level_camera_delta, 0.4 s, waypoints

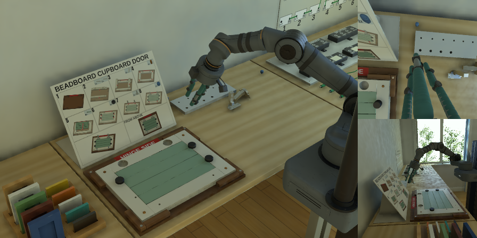R 55 1032 1596, -31 90 30, 12 -27 95, 35. Base. Camera 1906, 0 58 82, 100 0 0

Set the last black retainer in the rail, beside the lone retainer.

R445498355489456499496 B500500500
